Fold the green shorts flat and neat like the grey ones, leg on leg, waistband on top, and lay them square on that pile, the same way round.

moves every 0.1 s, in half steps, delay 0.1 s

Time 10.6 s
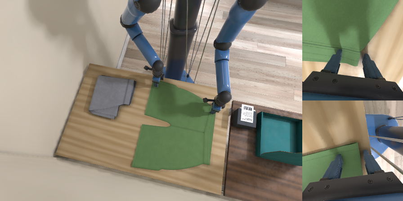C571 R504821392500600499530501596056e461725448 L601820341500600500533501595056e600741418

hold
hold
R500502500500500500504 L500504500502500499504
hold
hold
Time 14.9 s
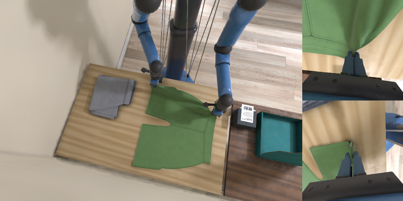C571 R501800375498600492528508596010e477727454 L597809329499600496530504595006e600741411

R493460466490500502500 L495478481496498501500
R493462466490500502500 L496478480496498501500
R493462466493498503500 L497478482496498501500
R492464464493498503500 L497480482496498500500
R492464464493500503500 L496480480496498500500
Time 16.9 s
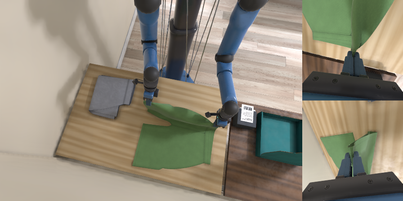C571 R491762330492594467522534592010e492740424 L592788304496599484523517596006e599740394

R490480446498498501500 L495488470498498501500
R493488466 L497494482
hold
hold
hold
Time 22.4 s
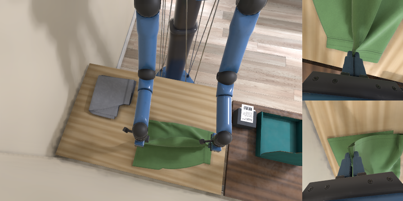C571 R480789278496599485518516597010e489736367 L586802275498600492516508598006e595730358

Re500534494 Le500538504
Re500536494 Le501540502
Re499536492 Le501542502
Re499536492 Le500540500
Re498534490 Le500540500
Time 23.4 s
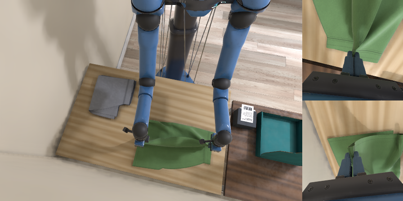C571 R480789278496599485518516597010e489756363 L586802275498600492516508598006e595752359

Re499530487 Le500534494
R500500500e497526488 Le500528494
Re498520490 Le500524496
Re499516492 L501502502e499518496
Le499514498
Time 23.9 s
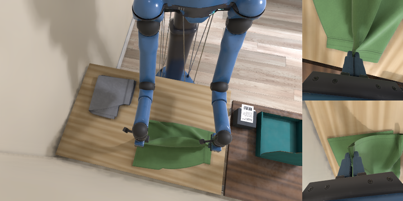C571 R480789278496599485518516597010e488764360 L586802275498600492516508598006e595761357

hold
hold
hold
hold
R494514485504500499500 L498506490502500499500
R488526468506498498500 L497512482
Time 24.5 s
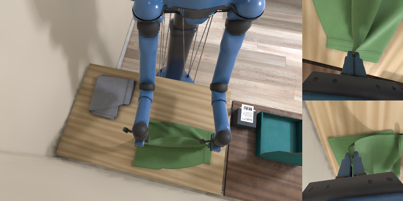C571 R480789278496599485518516597010e488765359 L586802275498600493516508598006e595763357

R488530464507498497500 L496514480502498499500
R491530467508500499500 L497518482504498499500
R492530469506500500500 L497516482504498499500
R493532471504498499500 L496516484502498499500
R493534472504498499500 L496516484502498499500
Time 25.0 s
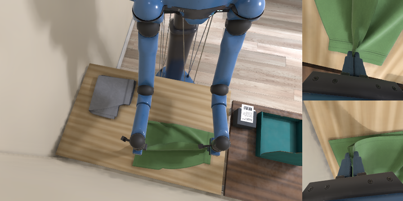C571 R477798269498600492518508598010e486759351 L585807270499600496515504599006e594758352

R495534470506500500500 L498520484502498499500
R494536468506500500500 L497520482502498499500
R494538468504498499500 L498520484504498499500
R493540471504498499500 L498520484
R493540472 L497520486
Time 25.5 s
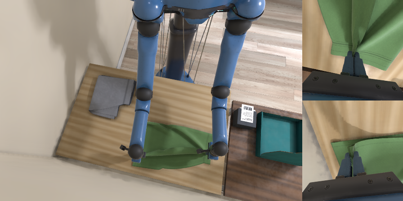C571 R475808261500600498516502599010e485750341 L584812266500600499513501599006e593753346

R495534476502500499500 L497516488500498500500
R495526483e495458465 L498510490
R498514490
R499504496
L500498500502500499500
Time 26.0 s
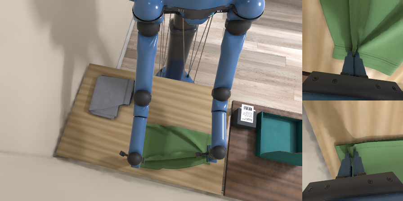C571 R474817255500600500516500599010e483739332 L583816263500600499512501599006e592750342

hold
L500498500500500500500
hold
hold
R501500502500500500514 L500500500500500500514
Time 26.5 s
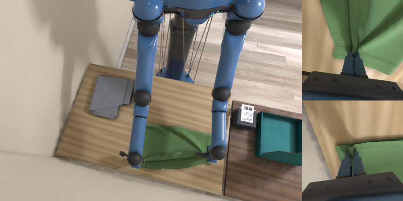C571 R474817255500600500516500599010e483738332 L583816263500600500512500599006e592749342

R501500502500500500510 L500500500500500500512
hold
hold
hold
R500498500
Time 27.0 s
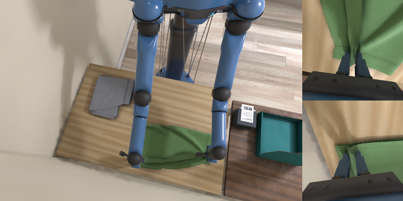C571 R474817255500600500516500599020e483738332 L583816262500600500512500599018e592749342

R500498500498500501510 L500500500500500500512
R499500496494500502500 L501500497
R498500494490500502520 L500498494500500500524
R498498490488500503500 L497498488
R497496488486500503514 L497498486500500500532
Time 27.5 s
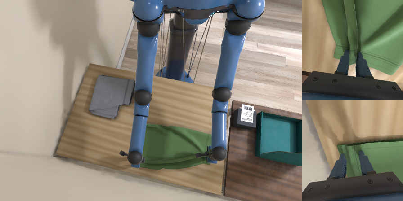C571 R473816254499600495516505599040e484742334 L583816261500600500512500599029e592748341

R497494486486500503500 L496496484
R497496488486500503500 L495496483
R497496488486500503500 L496496484
R499496492488500503500 L497494488
R498496494493500503500 L498496494
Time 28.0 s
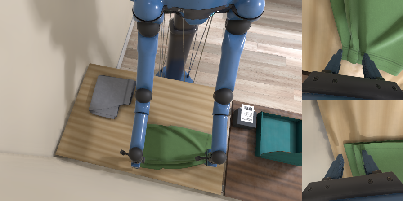C571 R473815250496598482516518597050e484748339 L582816257500600500512500599054e591740335

L499498498
hold
hold
R508498514496500500480 L501500504494500502500
R513498527492500501466 L503500507488500503500
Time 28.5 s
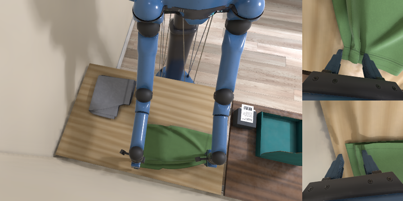C571 R473815250495598479515521597050e485750341 L582815256500600499512501599054e591739334

R514500531492500501500 L502502510486500503500
R510500526492500501500 L500500511486500503500
R507508517493500503500 L498502507486500503500
R506512509493500503500 L498506505486500503500
R503514501494500500500 L497506503488500503500
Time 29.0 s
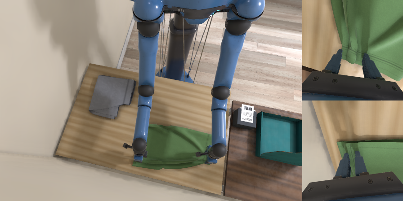C571 R476816256493596472515529595016e487761352 L582816259497599486512514598054e593753345

R500516500 L498506501488500503500
R498510494 L498504494
R497502488 L498502490
R496500484 L498498484
R496502484 L496502484
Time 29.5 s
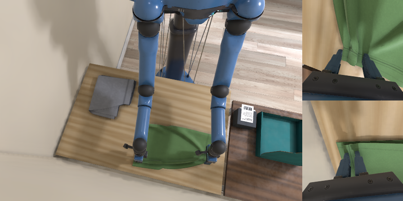C571 R476818255493595470515531594016e487761352 L581817257496598480512520597054e593756349

R496500484 L496500484
R497498486 L497498486
R497500493
L499500498
hold
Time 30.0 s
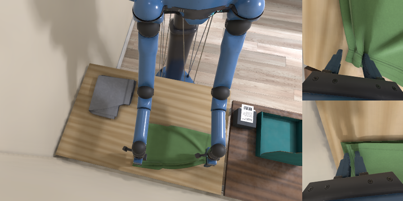C571 R475819251493595470515531594016e487758348 L580817254496598480512520597054e593752345

hold
R500500494498500501500 L498498494496500501500
R497500488496500501500 L497498488494500500500
R497498488496500501500 L497498486494500500500
R497500488496500501500 L497498486493500503500
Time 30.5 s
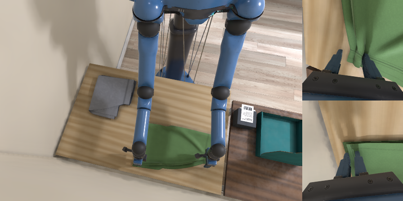C571 R474818250493595468515532593016e487757348 L580817252495597477512523597054e592753345

R497500488494500502500 L497498486493500503500
R497500488494500502500 L497498486494500500500
R497500488496500500500 L497498486494500500500
R498500490496500500500 L497498486493500503500
R497500493 L498498490
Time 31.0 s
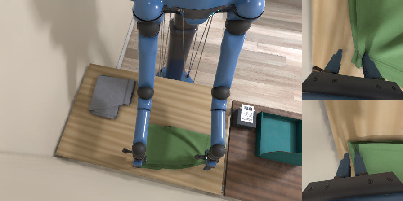C571 R474818247492593465515536592016e486756347 L579816249494596471511529595054e592752344

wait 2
R500500500
R500498500
R500490500 L502492499497500499500
R500480500500500500504 L503486497496500500500
R501466504502502499500 L502486493496500501500
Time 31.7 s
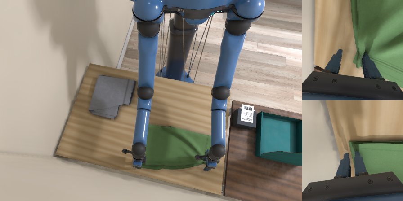C571 R474817246492593464514537592016e486756347 L579815248493595469511531594054e593752345

R506456509503508497509 L502488488496500501500
R516460519504516494500 L502492484492500501500
R526470533505522491505 L502496482490500502500
R528476538505526490500 L499498481492500501500
R528476538503526490505 L499500481492500501500
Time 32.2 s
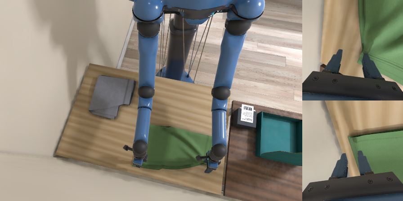C571 R477808250492594467526534591030e488758349 L580813244492593464511537592054e593752345

R529476540505526491500 L498502484493500503500
R529476540505526491505 L497500486494500502500
R530476538505526490500 L496490491
R530476538505526490505 L499476496
R530474538505526491500 L499460509503504497500
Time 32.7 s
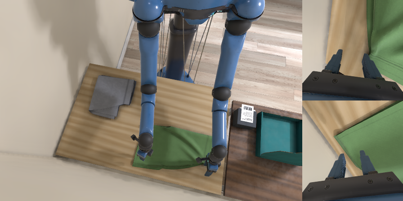C571 R485801261493596472551527582040e491763355 L579812240491591459510542590054e593751343

R527478537505524491500 L499454520507506495500
R516486524504514494500 L498470516
L500490506502502499500
hold
hold
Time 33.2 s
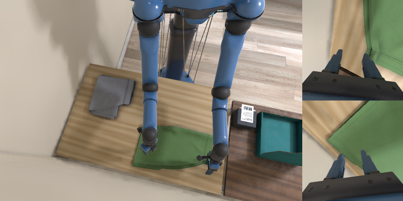C571 R490796268494597476565522573045e493765358 L579804243491592462514539591054e593752344

R515502511499510496505 L496494501500512496503
R529504525498522494509 L493488503498524490507
R536506531500526494500 L493486503497528488500
R535506529500526494508 L493486505500528489510
R534508527498526494500 L493486503500528489500
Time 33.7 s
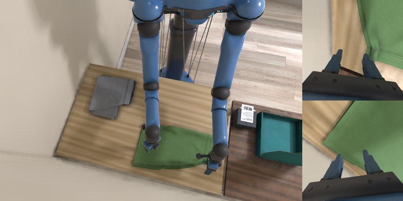C571 R495797272495597477575519563054e495767361 L578803243492592463529538588054e592752344

R532508526498526494505 L492488501498528490503
R533508528500526494500 L493490503498528490500
R533506530500524494504 L491488506499528487503
R533506530499524492500 L493486505499528487500
R533506528499526492504 L493486503500528489504
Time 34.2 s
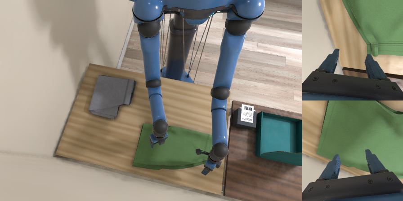C571 R505800280494597477589516543067e498771368 L576800244492593464556534576070e591751344

R535506529500526494500 L493488503500528489500
R535506529498526494505 L493488503500528489503
R533508528498524494500 L493488503500528489500
R533508528500524494504 L493488503497528488503
R533506530500526494500 L493488503497528488500
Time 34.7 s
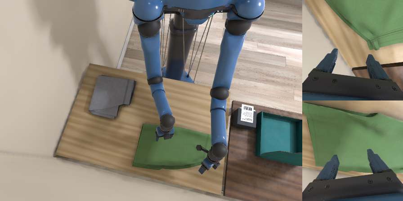C571 R514802288494597476598510519076e500773375 L573796244492594466577527557077e590750343

R532506526500524494500 L495488504500526489500
R521502515499514496500 L497492503500516494500
hold
hold
hold
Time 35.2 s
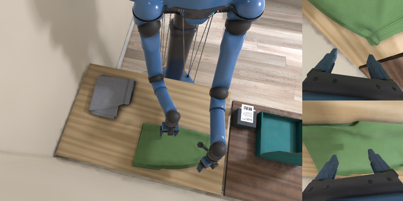C571 R520803293494597476600507503080e502775378 L572794245493594466588522542080e589750343

R500500500 L502498499
R502500499 L504498500 B500500499
R504500500 L507500502 B500500497
R508500499500498500500 L509500501500498500500 B500501496
R510500498 L512498502 B499501495
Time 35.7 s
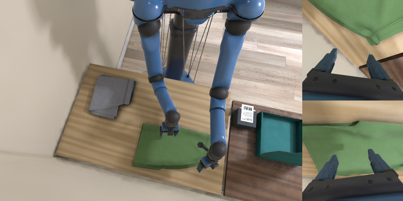C571 R520803293494597476600507502080e502775378 L572794245493594466588522541080e589750343

R511498496500496500500 L516500502500498500500 B499501493
R512498497 L519500503500496500500 B500501492
R514500497500496500500 L521498505500496500500 B500501491
R517500495500496500500 L525500503500496500500 B499502489
R519498495499496498500 L527500502500494500500 B499502488
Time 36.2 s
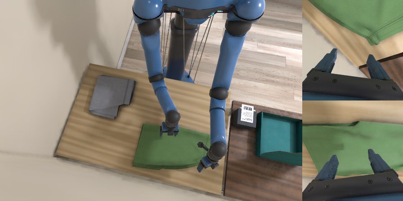C571 R520803293494597477600507503080e502774378 L572794245493594466588522542080e590751343

R521498494499494498500 L529498504500494500500 B499502487
R523500493500494500500 L535500506500494500500 B499502486
R524500495500494500500 L535500506500494500500 B499502484
R526498494500494500500 L536500505500494500500 B500502484
R527498492500492500500 L538500504500494500500 B499503483
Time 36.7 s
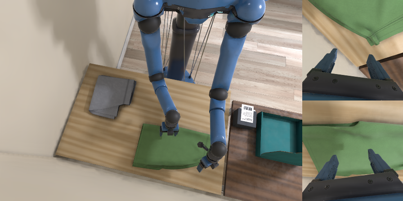C571 R520803293495597476600506503080e503773379 L572794245492594466588522542080e590754343

R531500490500492500500 L541500505500492500500 B499503482
R532500494500492500500 L545500506502492499500 B499503480
R532498494500492500500 L545498506500492500500 B499503480
R533500491500492500500 L545498506500492500500 B499503479
R535500491500492500500 L548500507500492500500 B499503479
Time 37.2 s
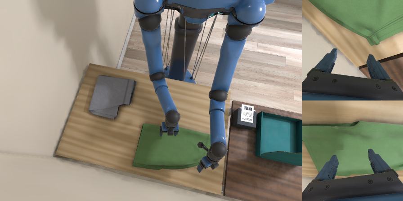C571 R521803293494597477600506503080e504771380 L573794245492594466588522542080e590756342

R535498491500492500500 L550500506500490500500 B499503478
R537498490499490498500 L552500507500490500500 B499504478
R537498490499490498500 L552498507500492500500 B499504477
R537500490500490500500 L552500507500492500500 B498504476
R539500489500490500500 L553500509499490498500 B498503476
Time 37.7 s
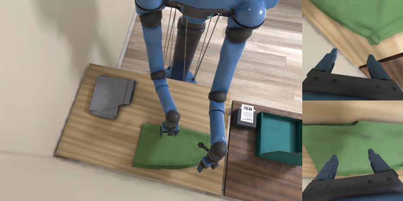C571 R521803293495597477600506503080e505769381 L573794245492594467588522541080e590759341

R538500492500490500500 L553498509499490498500 B499503476
R538498492500490500500 L554500507502490499500 B499503476
R539498489500492500500 L554500507502490499500 B499504476
R539500489500492500500 L554500507500490500500 B499504476
R539500489500490500500 L557500508500490500500 B499504476
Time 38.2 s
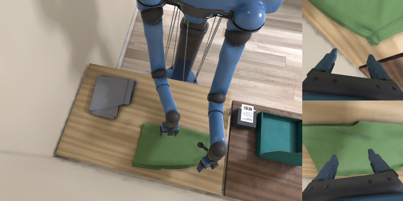C571 R520803293494597477600506503080e507767382 L572794245493594467588522542080e589761340

R539498491500490500500 L555500508500490500500 B498504476
R538498492499490498500 L552498507500490500500 B498504476
R537498490499490498500 L552498507500490500500 B499503476
R537498490500490500500 L550500508500492500500 B499503477
R535500491500492500500 L550502506500492500500 B499503478
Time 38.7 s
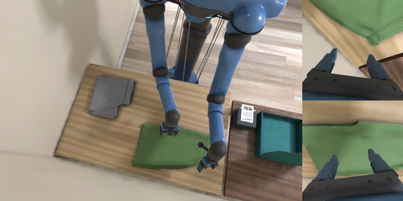C571 R520803293495597477600506503080e508764383 L572794245492594467588522542080e589764339

R535500491500492500500 L550500506499490498500 B499503478
R535498491500490500500 L550498506499490498500 B499503478
R534500493500492500500 L548498507500492500500 B499504479
R534500493499492498500 L543500507500492500500 B499503480
R531498490500492500500 L543500505500492500500 B499503481
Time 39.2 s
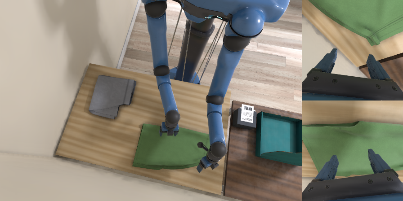C571 R520803293495597477600506503080e510761384 L572794245492594466588522542080e588766339

R527498492500492500500 L541500505500494500500 B499503482
R528500493500494500500 L539500506500494500500 B499503482
R528500493498494501500 L536500505500492500500 B499502483
R525498492498494501500 L535498506500492500500 B499502485
R522498496500494500500 L532498505502494499500 B499502486
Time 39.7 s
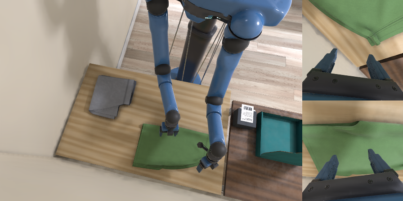C571 R520803293494597476600507503080e512759385 L572794245492594466588522542080e587768338

R520498496500494500500 L529498504502496499500 B499502486
R519500495500496500500 L527500502500496500500 B499502488
R517500495499496498500 L525500503500496500500 B500502490
R516500496499496498500 L521500505500496500500 B500501491
R513500495500496500500 L516500502 B499501491
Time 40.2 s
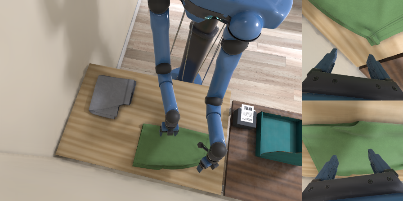C571 R520803293495597476600506503080e513758385 L572794245492594467588522541080e587768338

R509498496 L514500503499498498500 B499501493
R508498499500498500500 L513498501499496498500 B500501494
R506500500 L511498500 B500501496
R504500499 L506498500 B500501497
hold
